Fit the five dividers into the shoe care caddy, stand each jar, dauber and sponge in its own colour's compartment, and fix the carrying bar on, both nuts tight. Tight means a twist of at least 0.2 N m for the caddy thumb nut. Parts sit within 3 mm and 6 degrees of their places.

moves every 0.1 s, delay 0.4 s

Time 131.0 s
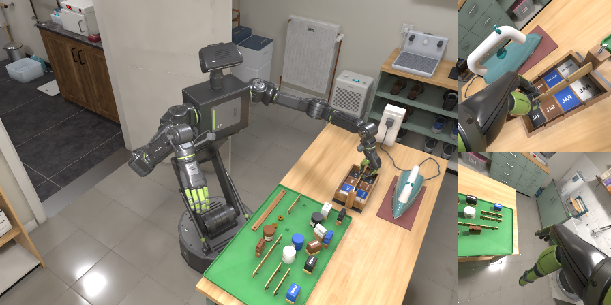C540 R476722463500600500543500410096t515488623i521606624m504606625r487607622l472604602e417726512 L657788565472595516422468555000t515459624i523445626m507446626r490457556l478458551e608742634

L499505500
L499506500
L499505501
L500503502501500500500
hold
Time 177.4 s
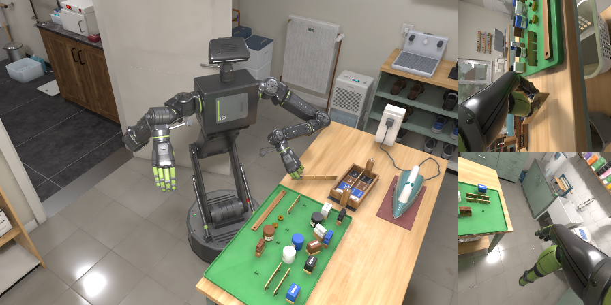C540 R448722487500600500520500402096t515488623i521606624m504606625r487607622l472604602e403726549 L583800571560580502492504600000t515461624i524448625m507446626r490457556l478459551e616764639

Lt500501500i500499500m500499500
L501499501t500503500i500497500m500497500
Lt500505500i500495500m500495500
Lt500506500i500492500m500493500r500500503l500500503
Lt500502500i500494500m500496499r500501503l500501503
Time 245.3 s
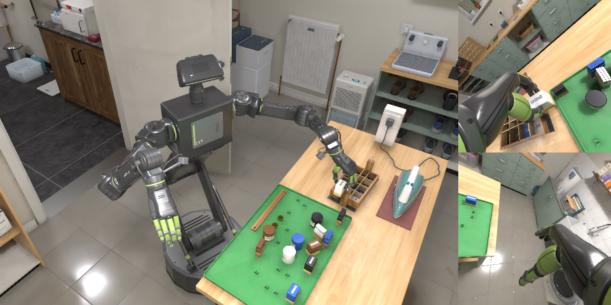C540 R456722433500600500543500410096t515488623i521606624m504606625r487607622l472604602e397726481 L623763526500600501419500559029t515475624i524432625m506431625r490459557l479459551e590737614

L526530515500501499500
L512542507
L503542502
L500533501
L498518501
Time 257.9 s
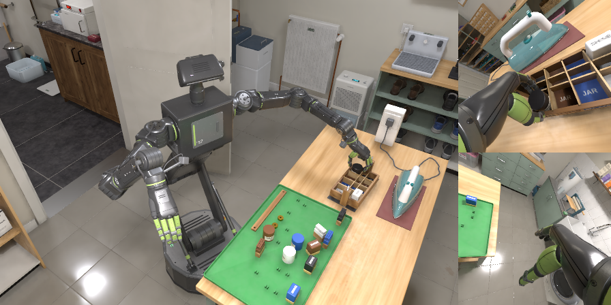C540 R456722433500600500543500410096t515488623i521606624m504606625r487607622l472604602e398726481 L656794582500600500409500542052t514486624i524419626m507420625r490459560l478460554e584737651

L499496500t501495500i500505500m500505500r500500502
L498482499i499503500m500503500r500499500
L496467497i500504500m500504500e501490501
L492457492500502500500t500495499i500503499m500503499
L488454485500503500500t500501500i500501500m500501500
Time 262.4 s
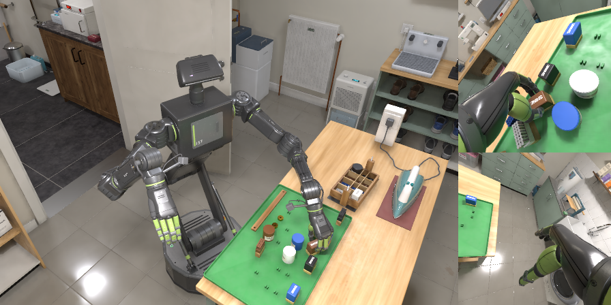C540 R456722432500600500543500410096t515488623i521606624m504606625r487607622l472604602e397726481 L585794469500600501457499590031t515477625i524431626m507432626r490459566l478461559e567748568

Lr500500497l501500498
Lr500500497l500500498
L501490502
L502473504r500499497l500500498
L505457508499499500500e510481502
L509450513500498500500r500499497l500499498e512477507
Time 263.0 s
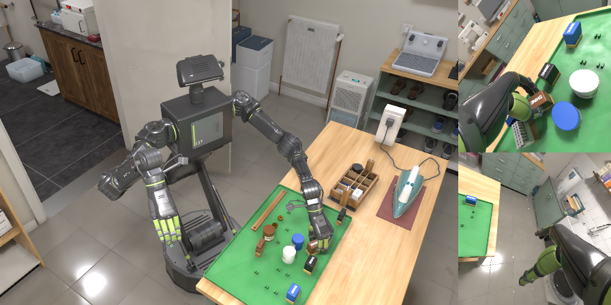C540 R456722432500600500543500410096t515488623i521606624m504606625r487607622l472604602e397726481 L585794469500600501457499590028t515475624i524432625m507432626r490460562l479461556e567748568

L515451520500498500500e515477511
L521456526500497500500
L527464532500496500500r500499499l500499499
L530472536500496500500
L533479539500496500500
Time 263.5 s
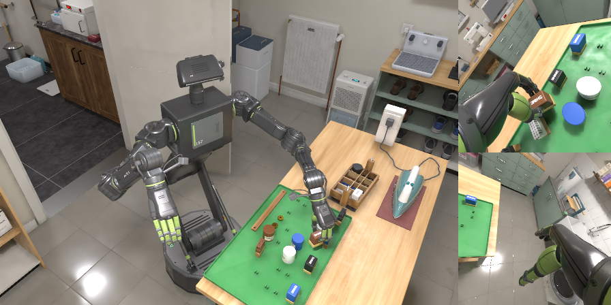C540 R456722432500600500543500410096t515488623i521606624m504606625r487607622l472604602e397726481 L588779472500600501455499589028t515476624i524432626m507432626r490459558l479460553e571741570

L534484541500495500500
L535489542500495500500
L535494542501495500500
L535497542501495500500
L535499543500495500500e510498532
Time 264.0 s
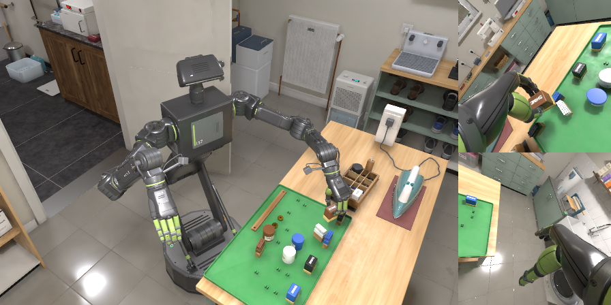C540 R456722432500600500543500410096t515488623i521606624m504606625r487607622l472604602e397726481 L602761489501600500449500586028t515475624i524432626m507432626r490458556l478459551e582735584

L536500543500495500500
L535500542500495500500
L535501542500495500500
L535502542500495499500
L535502542500495499500
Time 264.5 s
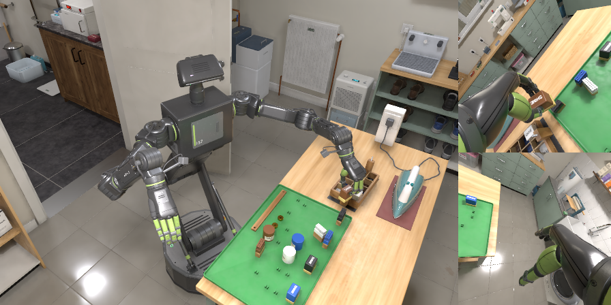C540 R456722432500600500543500410096t515488623i521606624m504606625r487607622l472604602e397726481 L624758514501600501440500580028t515475624i524432626m507432626r490458556l478459551e589734605

L535502541500495500500
L534506541500495500500
L533512540500495499500
L531520537500495499500e500501515
L526529532500496500500
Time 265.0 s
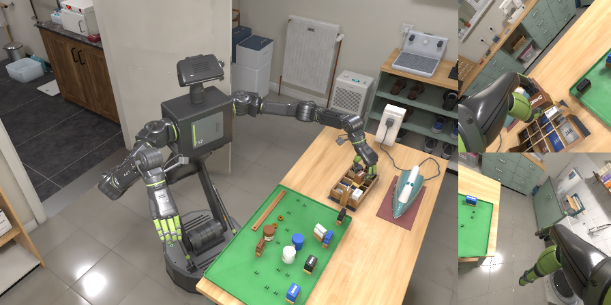C540 R456722433500600500543500410096t515488623i521606624m504606625r487607622l472604602e397726481 L644760537501600501433500574028t515475624i524432626m507432626r490458556l478459551e591735619

L519534524500497499500
L510536513
L504526505500499500500
L500511502
hold
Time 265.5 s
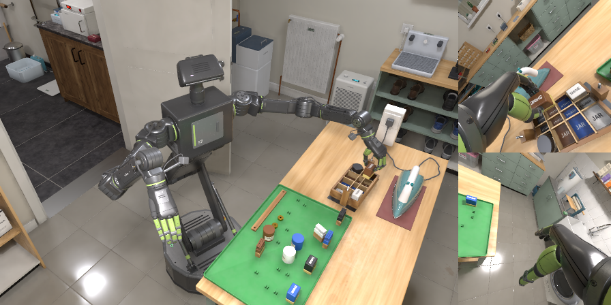C540 R456722433500600500543500410096t515488623i521606624m504606625r487607622l472604602e398726481 L661771557501600501427500568028t515475624i524432626m507432626r490458556l478459551e590737627

hold
hold
L498503500501499499500
L498507499502498499500
L498508500
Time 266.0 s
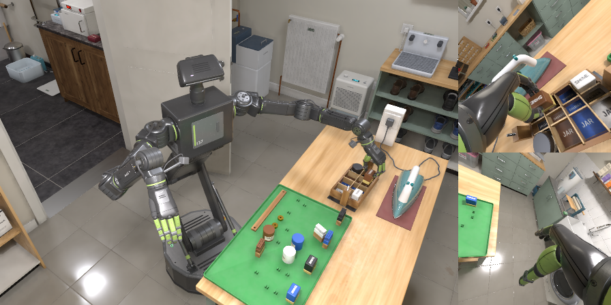C540 R456722433500600500543500410096t515488623i521606624m504606625r487607622l472604602e398726481 L663781559501600501426500567028t515475624i524432626m507432626r490458556l478459551e590740628

L498507500
L499503501
hold
hold
hold
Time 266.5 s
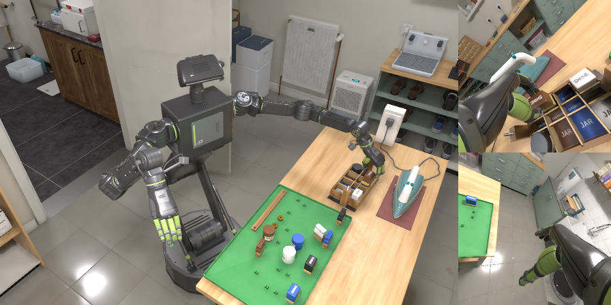C540 R456722433500600500543500410096t515488623i521606624m504606625r487607622l472604602e398726481 L663784559502600503425499566028t515475624i524432626m507432626r490458556l478459551e590741627

L499505500
L499512500
L499515500500500499500
L499513501t501490498i499504499m500506498r500499500
L499507501t500497499i500502499m500502499
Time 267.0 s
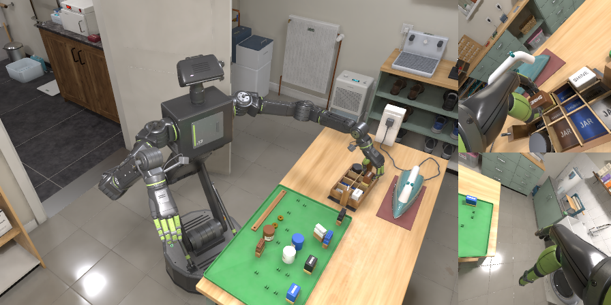C540 R456722433500600500543500410096t515488623i521606624m504606625r487607622l472604602e398726481 L663785559502600503425500566028t515475624i524432626m507432626r490458556l478459551e590741627

L499501501499499500500t500501500i500499500m500499500r500501500
Lt500503500i500497500m500497500r500501500
Lt500504500i500495500m500496500
Lt500503500
Lt500501500m500497500r500501502l500501502
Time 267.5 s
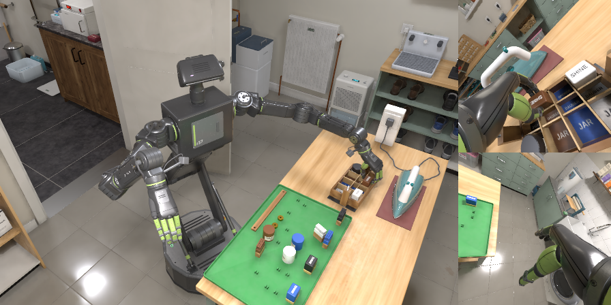C540 R456722433500600500543500410096t515488623i521606624m504606625r487607622l472604602e398726481 L663792559502600503425500566030t515477624i524432625m507432626r490457556l478459551e589744627

Lt500499500r500501506l501502505
Ll500500504
Li500501500m499500499l500500502
Lr500500502l500500502
Lr500500502
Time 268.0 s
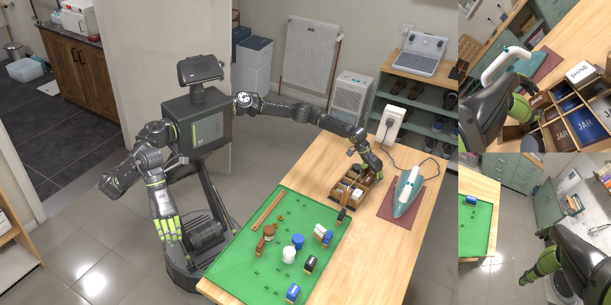C540 R456722433500600500543500410096t515488623i521606624m504606625r487607622l472604602e398726481 L663792559502600502424500565038t515480624i524427625m507427626r491459558l478460552e589744628

hold
L499496500t500506500i500494500m500494500r499500502l500500502
L497484499t500511500i500489500m500489500
L494470497r500500502
L488461491l501500501
L480460484
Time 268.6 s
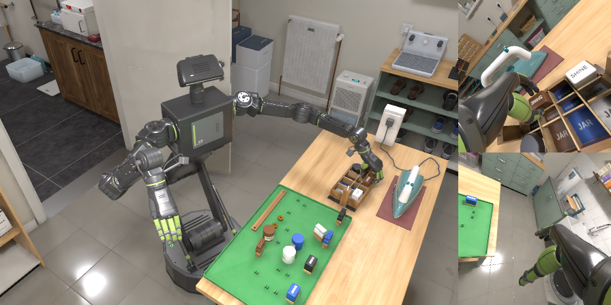C540 R456722433500600500543500410096t515488623i521606624m504606625r487607622l472604602e398726481 L663792559502600502424500565037t515479624i524427625m506427625r490459564l478460557e589744628

L472467477500499500500
L466476471e502492492
L463487468500499501500e501496489
L462493468500499501500
L461500468500499501500
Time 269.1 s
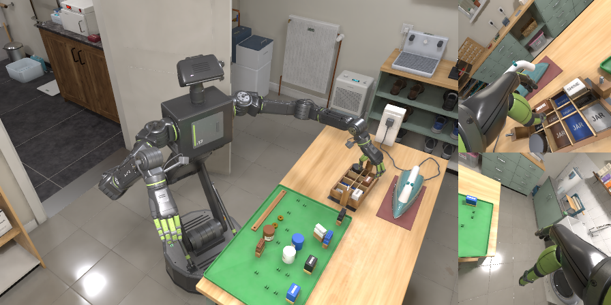C540 R456722433500600500543500410096t515488623i521606624m504606625r487607622l472604602e398726481 L655774552503600502424501564059t515490624i524417625m506416625r490459566l479460559e590739627

L461504467500499501500
L462506468500499501500
L462506468500499500500
L462507468500499500500
L462508467500499501500
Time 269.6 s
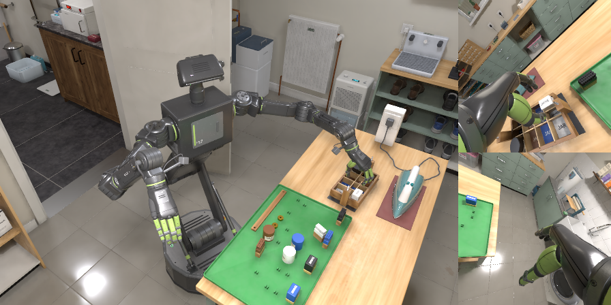C540 R456722433500600500543500410096t515488623i521606624m504606625r487607622l472604602e397726481 L636771535502600502422500563059t515490624i524417625m506416625r490459566l479460559e590739622

L463508468500498501500e494504470
L463507468
L462507468500499500500
L462508468
L463508469499499501500
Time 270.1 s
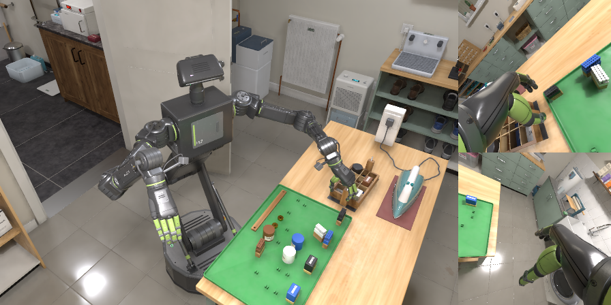C540 R456722432500600500543500410096t515488623i521606624m504606625r487607622l472604602e397726481 L613776515501600502420500561059t515490624i524417625m506416625r490459566l479460559e588743605

L463507468499498501500
L462508469
L462507469500499500500e479501465
L463508469500499500500e477499465
L465507469499499500500e475499466
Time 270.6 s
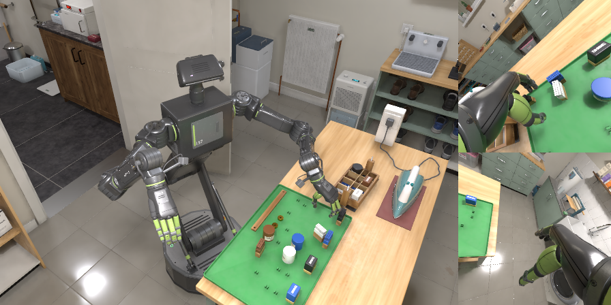C540 R456722432500600500543500410096t515488623i521606624m504606625r487607622l472604602e397726481 L594780498500600501419500559059t515490624i524417625m506416625r490459566l479460559e583746591

L470506474499499500500
L476504481
L487502491
hold
L501499502
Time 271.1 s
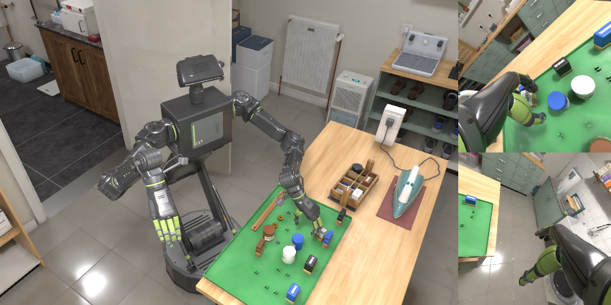C540 R456722432500600500543500410096t515488623i521606624m504606625r487607622l472604602e397726481 L573785479500600501418500557059t515490624i524417625m506416625r490459566l479460559e568747569

hold
hold
hold
L500499502
L501499502
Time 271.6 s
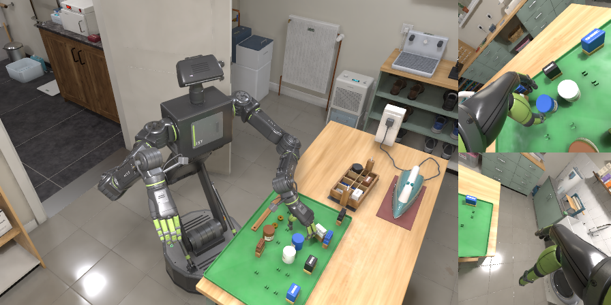C540 R456722433500600500543500410096t515488623i521606624m504606625r487607622l472604602e398726481 L570785476501600501418500557059t515490624i524417625m506416625r490459566l479460559e566747566

hold
L501499502
hold
hold
L500510502
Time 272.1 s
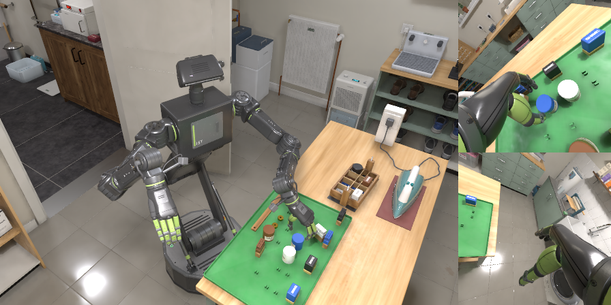C540 R456722432500600500543500410096t515488623i521606624m504606625r487607622l472604602e397726481 L570785476501600501418500557059t515490624i524417625m506416625r490459566l479460559e566747566

L501521502t500492500i500506500m500506500
L502524502t500487500i500512500m500512500
L501520502i500511500m500512500
L500512502t500497500i499501500m501500500
Lt501491498i499501499m500499499r500500498l500500498
Lt502484497i499505499m500502499r500500497
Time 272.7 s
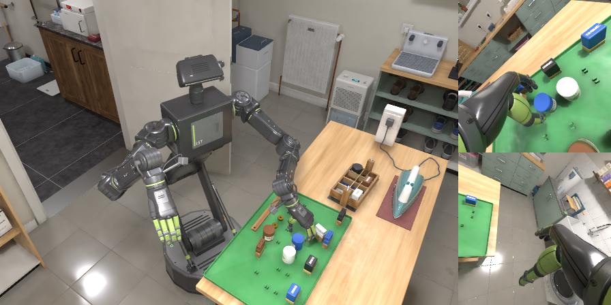C540 R456722432500600500543500410096t515488623i521606624m504606625r487607622l472604602e397726481 L570790476500600501418500557056t515488624i524418625m506417625r490459566l479460559e565750567

Lt502484497i499507499m500505499l501500497
Lt502484497i499511498m500508498r500500497
Lt502484497r500500497l501500498
Lt502483497i499510499l500500498
Lm500506499r500500497l500500498
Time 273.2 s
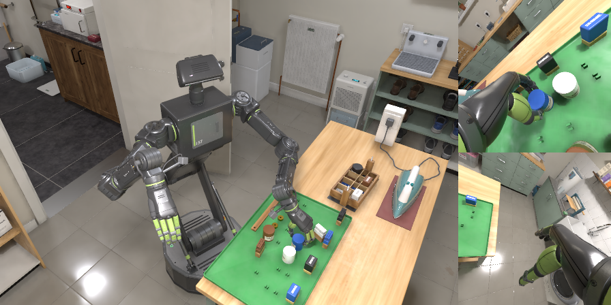C540 R456722432500600500543500410096t515488623i521606624m504606625r487607622l472604602e398726481 L570796477500600501418500557042t515481624i524423625m506424625r490459564l479460557e565752567

Ll500500498
hold
L500497502r500499497l500499498
L502485503
L505470506
L510460514r499499499l500499499e514483507
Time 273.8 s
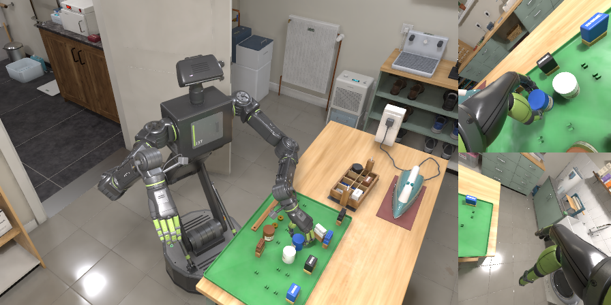C540 R456722432500600500543500410096t515488623i521606624m504606625r487607622l472604602e398726481 L570796476500600500418500557041t515481624i524424625m506425625r491460559l479460553e565752567

L516458523500501500500e520483515
L523464530e523487523
L528473535500501501500e524491529
L531481538500501500500e524494534
L532486540500501500500
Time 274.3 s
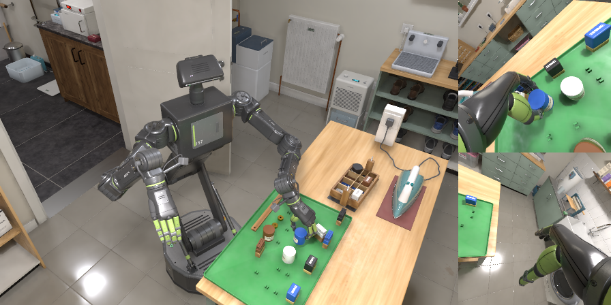C540 R456722432500600500543500410096t515488623i521606624m504606625r487607622l472604602e397726481 L573783480501600501418500557041t515481624i524424626m506425625r490458557l479459551e571746571

L532491541
L532494540500501500500
L533495541500502500500
L533496541
L532495541500501500500e509495540
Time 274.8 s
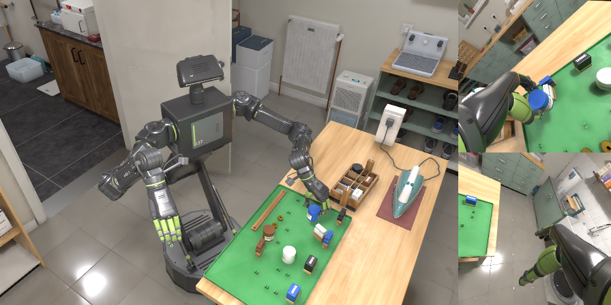C540 R456722432500600500543500410096t515488623i521606624m504606625r487607622l472604602e398726481 L588772498501600500419500559041t515480624i524424626m506425625r490458556l478458551e582744587

L532496541e507492540
L532495541500501500500
L532496541
L532496540500501500500
L532496540500501500500
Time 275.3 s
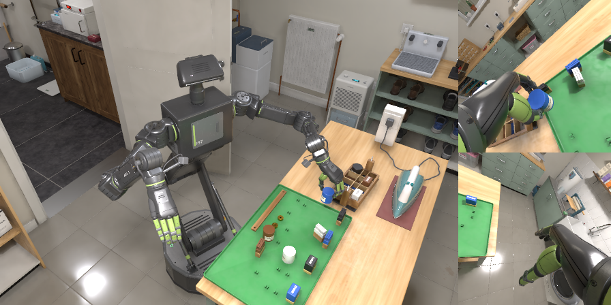C540 R456722433500600500543500410096t515488623i521606624m504606625r487607622l472604602e397726481 L607770522500600500420500561041t515480624i524424626m506425625r490458556l478458551e589742614

L532498540500501500500
L532502540500501500500
L529512537500501500500
L525521532500501499500
L516527521
